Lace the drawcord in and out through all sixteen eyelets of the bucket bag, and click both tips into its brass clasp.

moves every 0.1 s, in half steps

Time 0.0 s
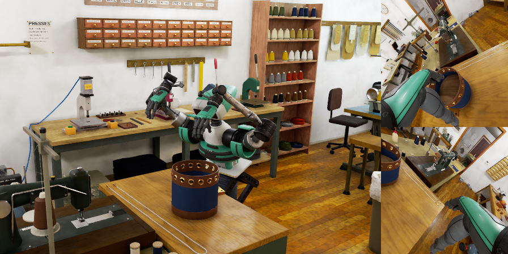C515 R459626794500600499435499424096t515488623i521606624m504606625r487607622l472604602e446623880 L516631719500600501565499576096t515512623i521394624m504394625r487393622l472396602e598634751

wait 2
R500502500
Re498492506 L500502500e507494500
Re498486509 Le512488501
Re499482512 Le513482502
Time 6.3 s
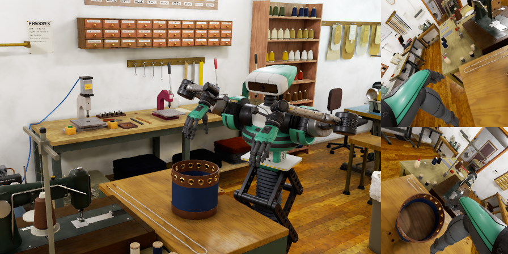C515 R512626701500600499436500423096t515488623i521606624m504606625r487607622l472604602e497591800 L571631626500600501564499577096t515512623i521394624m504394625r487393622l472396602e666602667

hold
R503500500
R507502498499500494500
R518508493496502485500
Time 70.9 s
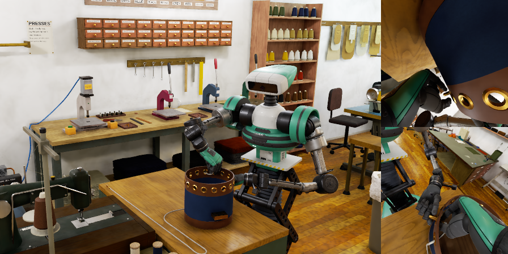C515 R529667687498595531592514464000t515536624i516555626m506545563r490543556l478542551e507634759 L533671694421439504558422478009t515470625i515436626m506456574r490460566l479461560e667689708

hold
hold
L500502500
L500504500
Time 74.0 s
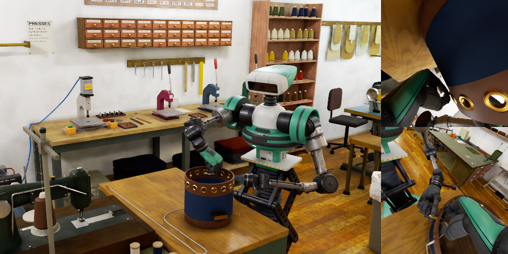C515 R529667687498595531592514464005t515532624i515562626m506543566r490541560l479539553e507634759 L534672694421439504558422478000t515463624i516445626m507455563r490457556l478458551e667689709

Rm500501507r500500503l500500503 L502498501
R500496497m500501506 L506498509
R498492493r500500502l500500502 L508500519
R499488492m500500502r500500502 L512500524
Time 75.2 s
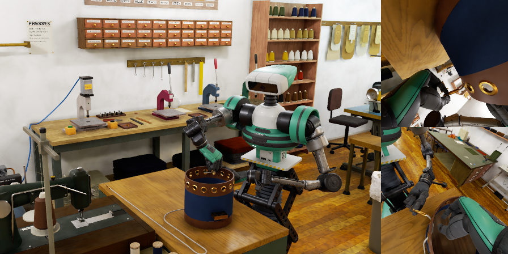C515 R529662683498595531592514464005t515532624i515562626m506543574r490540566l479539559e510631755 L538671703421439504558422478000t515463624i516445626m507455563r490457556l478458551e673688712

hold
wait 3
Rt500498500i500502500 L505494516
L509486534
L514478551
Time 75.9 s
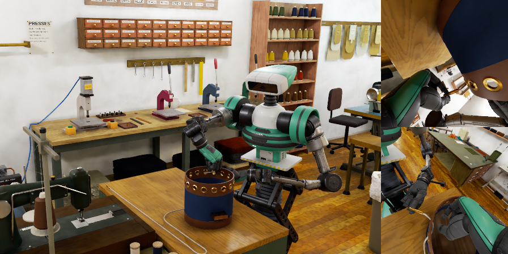C515 R529662683498595531592514464006t515532624i515562626m506543574r490540566l479539559e510631755 L539670706420440504558422478000t515463624i516445626m507455563r490457556l478458551e674689714

R502498501 L515474556
R503492502498494503500 L511474546494504498500
R506482505494488505500 L504474528485512496500
R511470508490478507500 L496474505474522495500
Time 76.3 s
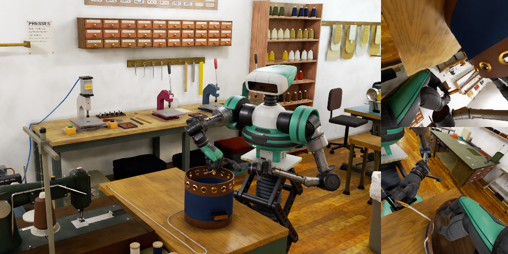C515 R529660684495596529593515467008t515531624i515563626m506543574r490540566l479539559e510630755 L541664716420441510556420480000t515463624i516445626m507455563r490457556l478458551e675690720

R513464512486468509500 L491474486465532493500
R514460515484462511500 L494472475460536493500
R512460517486462509500e492474507 L497470475459538494500
R512460517486462509500e491462508 L501468476460538497500
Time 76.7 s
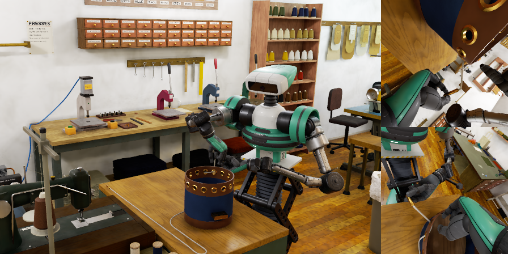C515 R531652686482597515598519490008t515531624i515563626m506543574r490540566l479539559e508626756 L540659714424452544549413489000t515463624i516445626m507455563r490457556l478458551e669683698

R510462517486460509500e492460507 L504468475460538497500
R511462516488460509500e494458511 L507470475460540500500
R511464516490460510500e497452508 L508470473462542501500
R512464514490460510500e498452509 L507470470463542502500
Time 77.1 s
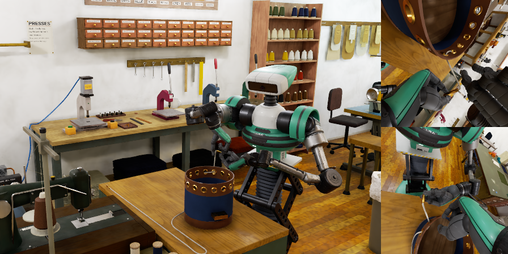C515 R533645689474597501596525514008t515530624i515563626m506543574r490540566l479539559e507617758 L541654710439468572547412500000t515463624i516445626m507455563r490457556l478458551e661675684

R514466515490458510500e499456512 L509472469463542502500
R514470515490458510500e500462510 L507478468465542503500
R512474514492458511500e501458508 L504482465468544506500
R515480514493460510500e503462510 L499484464470546507500
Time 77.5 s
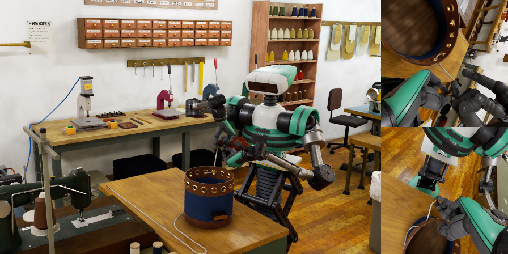C515 R536638691468593482583536543008t515530624i515563626m506543574r490540566l479539559e507607760 L544649703470491595551414508000t515463624i516445626m507455563r490457556l478458551e648667676

R516488512494460511500e504462511 L496486462471546505500
R518496513495460514500e506464509 L493490460471546505500
R518506516496460515500e502480507 L491498458472548507500
R518514516496460515500e499494504 L489508454476548509500
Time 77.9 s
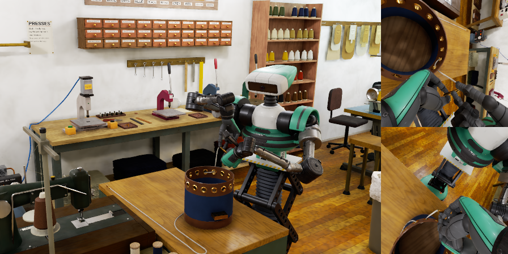C515 R539637694467589469563545563008t515530624i515563626m506543574r490540566l479539559e508601762 L544648694504510599557418506000t515463624i516445626m507455563r490457556l478458551e631656671

R515518514496462512500 L489514454480544510500e439436491
R508524509498472509500 L493516467487530508500e463448492
R502524501499484504500 L496508479492516504500e481466495
R496526495500494503500 L499506492e492486497
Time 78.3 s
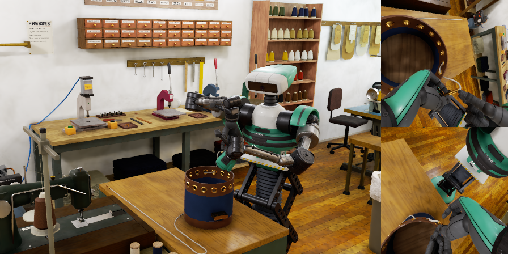C515 R541642695468586461545550574008t515530624i515563626m506543574r490540566l479539559e507601763 L543651686526521594562422500000t515463624i516445626m507455563r490457556l478458551e622646670

R492526491 L501502498500502500500
R493516492
hold
hold
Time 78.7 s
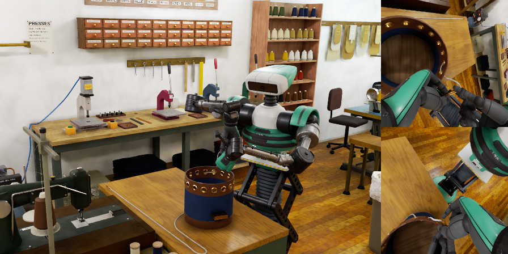C515 R540645694468586461544550574008t515530624i515563626m506543574r490540566l479539559e507603762 L544651686527521594562422499000t515463624i516445626m507455563r490457556l478458551e622645670

L500500500
L500500500
hold
R502498497
hold
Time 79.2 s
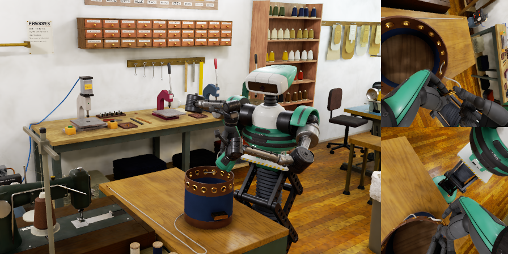C515 R540645694468586461545550574008t515530624i515563626m506543574r490540566l479539559e507603762 L543651686527521594562422499000t515463624i516445626m507455563r490457556l478458551e622645670

R504498498
Lt502488496
hold
hold
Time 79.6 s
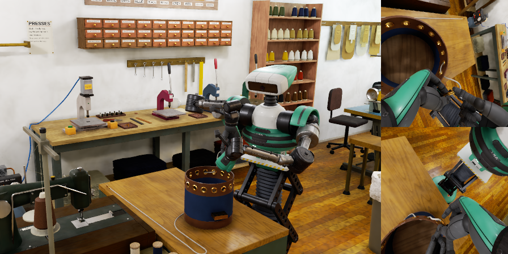C515 R541645693468586461544550574008t515530624i515563626m506543574r490540566l479539559e507603762 L544651686527521594562422499000t515463624i516445626m507455563r490457556l478458551e622645670

Rt500506500i501493500
hold
Ri501493500
Rt500505500i501493500
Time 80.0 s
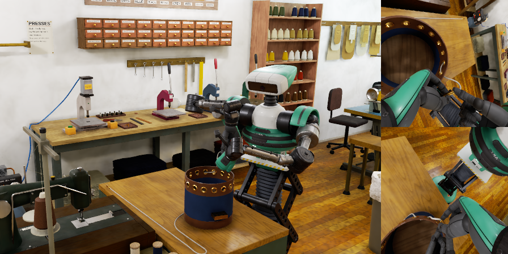C515 R541645693468586461544550574000t515535625i516557626m506543574r490540566l479539559e507603762 L543651686527521594562422499000t515463624i516445626m507455563r490457556l478458551e622645670

Rt500501499i500495499
Rt500505498i500493497m500500499r500500499l500500499
Rt501510496i501490496m500500497r500500497l500500498
Rt501512496l501500497
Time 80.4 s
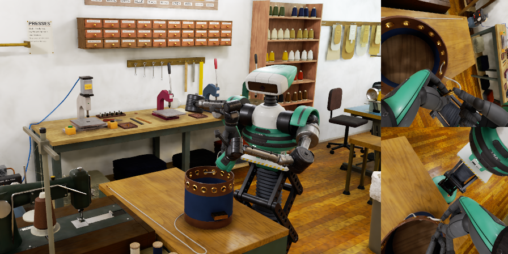C515 R541645693468586461544550574000t515536624i516555626m506543572r490540564l479539558e507603762 L543651686527521594562422499000t515463624i516445626m507455563r490457556l478458551e622645670

Rm500500497r500500497
Ri502490496m500500497r500500497l501501497
Rm500500497r500500497
Rm500500497r500500497l500500498
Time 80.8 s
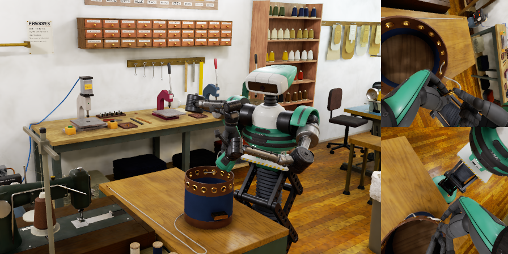C515 R541645693468586461544550574000t515536624i516555625m507543569r490540561l479540555e507603762 L543651686527521594562422499000t515463624i516445626m507455563r490457556l478458551e622645670

Rm500500497r500500497l500500498
hold
Rm500500497r500501498l500501498
hold
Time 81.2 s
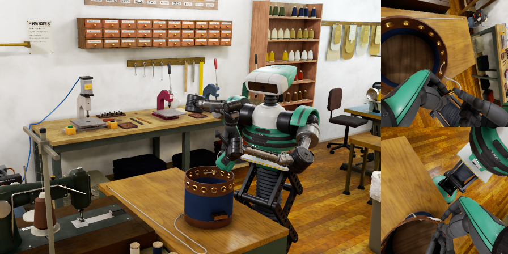C515 R541645693468586461544550574000t515536624i517555625m507544566r491540558l479540553e507603762 L543651686527521594562422499000t515463624i516445626m507455563r490457556l478458551e622645670

hold
Rm500501498r499501499l500501499 Lt501494498i501506498
Lt500499500i500501500
Lt500501500i500499500
Rt502510497m500501499r500501499l500501499 Lt500501500i500498500
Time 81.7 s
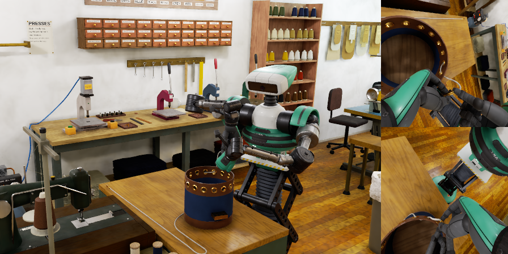C515 R541645693468586461544550574000t515536624i517555625m507545564r490541557l478541552e507603762 L543651686527521594562422499001t515465625i516444626m507455563r490457556l478458551e622645670

Lt500502500i500498500
Lt500503500i499497500
Lt500505500i499494500m500502503r500502504l501502502
Lt500503500m500502505r500501503l501503503
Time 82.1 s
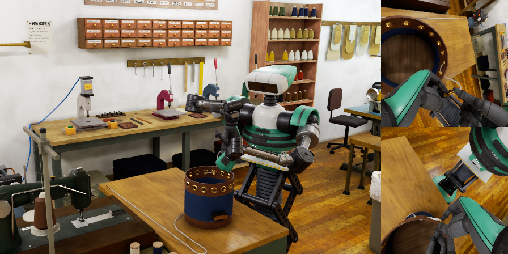C515 R541645693468586461544550574000t515536624i517555625m507545563r490542556l478542551e507603762 L544651686527521594562422499005t515468625i516440626m507455563r490457556l478459551e622645670

Lm500501508r500502507l500502505
Lr500500504
Lm500500504r500500504l500500502
Lm500500502r500500502l501500502
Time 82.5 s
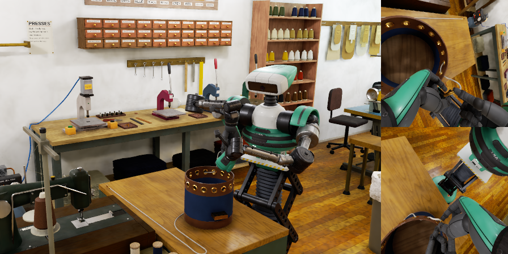C515 R541645693468586461544550574000t515536624i517555625m507545563r490542556l478542551e507603762 L544651686527521594562422499008t515470625i515436626m507457571r490459562l478461556e622645670

Lm499500502r500500502
Lm499500502l500500502
L498498493m500500502r500500502l500500502
L495496481r500501501
R500498500498500499500 L493492472499500502500e488472496
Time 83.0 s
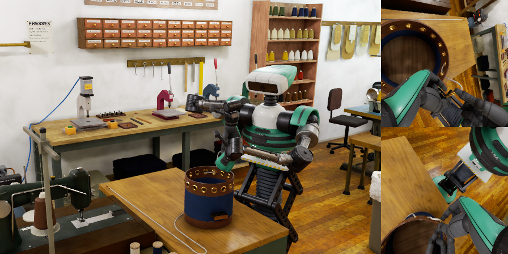C515 R541645693468586461544551574000t515536624i517555625m507545563r490542556l478542551e507603762 L543651683527521594562422499008t515470625i515436626m507457574r490459565l479461559e621644670

R500494500498498496500 L493492470r500501501l500500501e489466494
R499480502494496488500 L497490470493500502500
R500462503489494474500 L505492474489498504500
R500446503483492462500 L511492476484498508500
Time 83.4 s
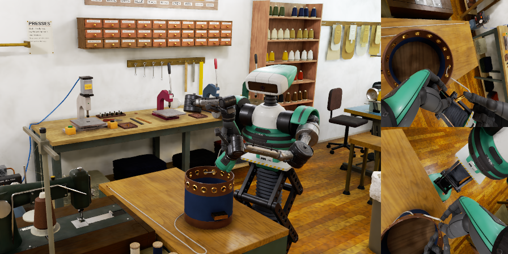C515 R541639693481587455549549573000t515536624i517555625m507545563r490542556l478542551e505604765 L543650677526527593565424504008t515470625i515436626m507457574r490460566l478461560e620638669

R499440502479488454500 L513492472481498508500
R499438502479488451500 L516490469480500510500
R499438502479488451500e475522536 L516490469480500510500
R500440500477486450500e479524531 L516490469480498510500
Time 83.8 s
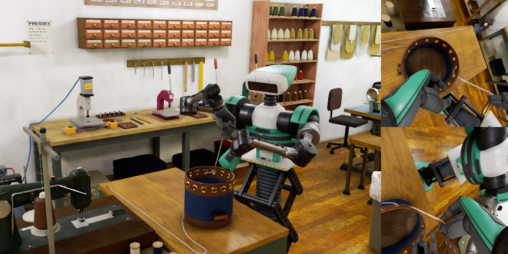C515 R542626693516579441558541570000t515536624i517555625m507545563r490542556l478542551e499608772 L546648671523542588570430515008t515470625i515436626m507457574r490460566l478461560e624636667

R500440497477486450500e484526521 L517490470480498510500
R498440499479486451500 L517490470480498510500
R500442500479486451500 L517490468478498509500
R500446500479486451500 L517492468480500507500
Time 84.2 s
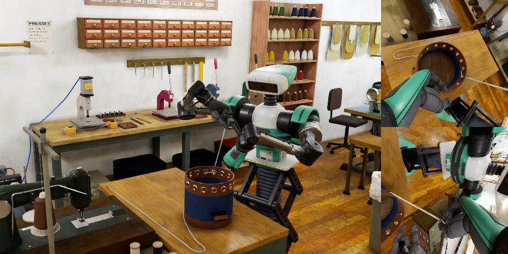C515 R544614693544561434563531571000t515536624i517555625m507545563r490542556l478542551e496615776 L549647664519555582573437525008t515470625i515436626m507457574r490460566l478461560e630634665

R500446497476486452500 L516490469481500508500
R501444498476486452500 L516490469480498510500
R501446498479486451500e506552485 L517490470480498510500
R501446498479486451500e516566472 L517490470481498508500
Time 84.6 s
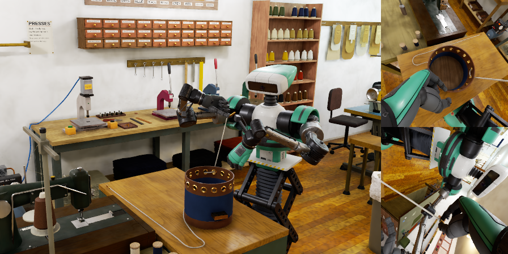C515 R544600692570525433565519574000t515536624i517555625m507545563r490542556l478542551e496624775 L553646657514568572577447535008t515470625i515436626m507457574r490460566l478461560e635632663

R502448497476486452500e524570465 L516490472481498508500
R502448497476486452500e531566459 L515490471481500508500
R504450498476486452500e541564453 L515490471481498508500
R504452498476486452500e550560447 L516490472481498508500
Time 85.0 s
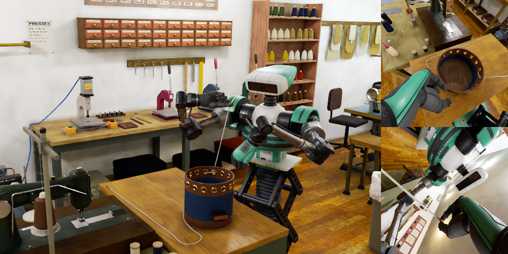C515 R545589692578492438562510578000t515536624i517555625m507545563r490542556l478542551e503638766 L555644651509577563580456542008t515470625i515436626m507457574r490460566l478461560e640632662

R505450496476486452500 L517490470480498507500
R510438497479492459500 L513494477482500507500
R516414499485504474500 L508496486489500504500
R522390501490516487500e501466486 L504498495495500504500
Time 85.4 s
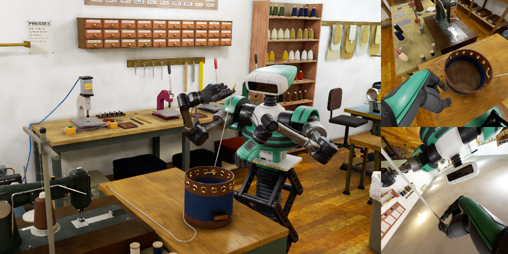C515 R547574692575462446560505580000t516536624i517555625m507545563r490542556l478542551e511643758 L558643645505585553581465547008t515470625i515436626m507457574r490460566l478461560e644631662

R525374504491524496500e492444491 L501498498
R528368503493528500500e489428494
R528364503494528501500e492420497
R529364502496528499500e497414498
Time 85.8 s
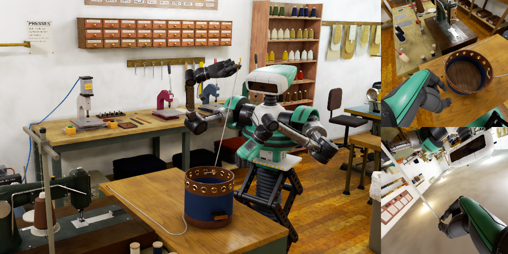C515 R552546692563458435574508567000t515536624i517555625m507545563r490542556l478542551e509628756 L558643645504585552581467548008t515470625i515436626m507457574r490460566l478461560e645631662

R527366501496530499500e500408503
R527364501496530499500e503396512
R528364503494530501500e514388515
R528370503494528501500e525392514 Le501496498
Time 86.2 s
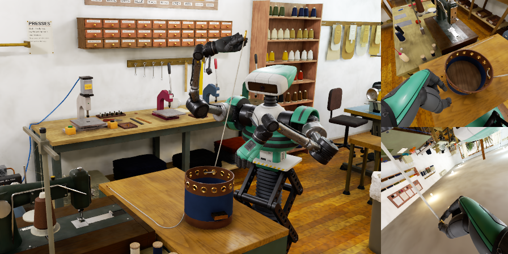C515 R557517691549455425586510550000t516536624i517555625m507545563r490542556l478542551e511605757 L558643645504585552581466548008t515470625i515436626m507457574r490460566l478461560e644631662

R526380502496526499500e534398515
R522398501496524499500
R516424499497518500500
R508452499498512499500 L500500500
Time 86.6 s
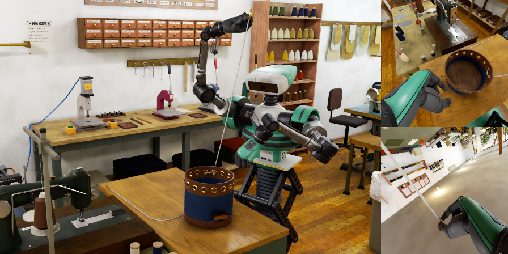C515 R562494691536453419593511535000t515536624i517555625m507545563r490542556l478542551e518586760 L558643645504585552581466548008t515470625i515436626m507457574r490460566l478461560e645630662

R503480500
hold
R496500499
hold
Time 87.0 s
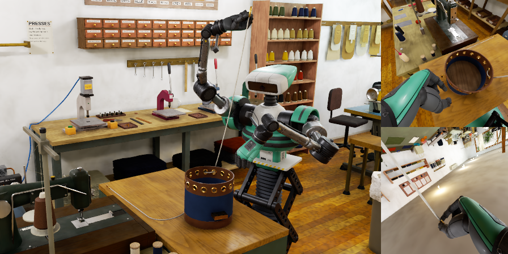C515 R562493691534453419594511533000t515536624i517555625m507545563r490542556l478542551e520584760 L558643645504585552581466548008t515470625i515436626m507457574r490460566l478461560e645630662

Rt502511497i501491497r500501499
hold
hold
hold
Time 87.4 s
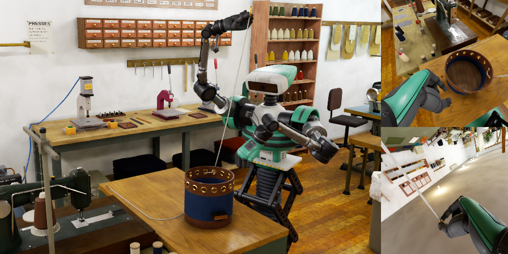C515 R562493691534453419594511533000t516537624i516556626m507545563r490543556l478542551e520584760 L558643645504585552581466548008t515470625i515436626m507457574r490460566l478461560e645630662

hold
hold
hold
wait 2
R500518503509502504500 L498504503500504500500
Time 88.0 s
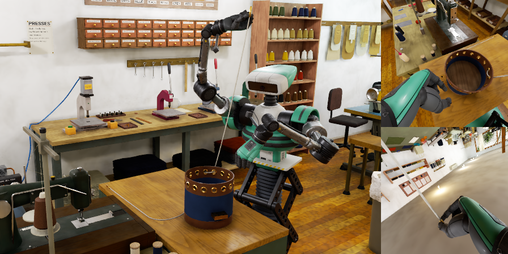C515 R562493691534453419594511533000t516537624i516556626m507545563r490543556l478542551e520584760 L558643645504585552581466548008t515470625i515436626m507457574r490460566l478461560e645630662

R499544504518504509500t501509497i502489496 L496510509501508498500
R494576508530510510500e453524529 L487516518501516498500
R488600509540514513500e443528545 L480518523502522501500
R484616508545516514500e445524553 L478518526502524501500
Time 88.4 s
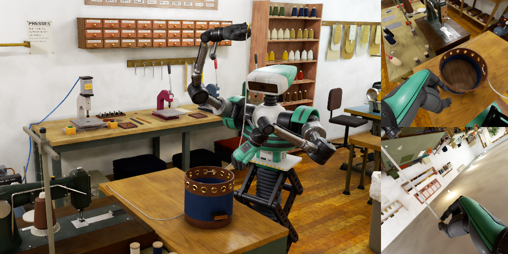C515 R560512692530477407595511528000t516537624i516555626m507545563r490543556l478542551e511589766 L555647649511584552587466536008t515470625i515436626m507457574r490460566l478461560e642632662

R487618508545518514500 L478518526500526500500
R489622504544520511500 L479518527500526500500
R492620504543522510500e467518547 L478516529500524503500
R492622501541522509500e470514553 L478518526500524503500
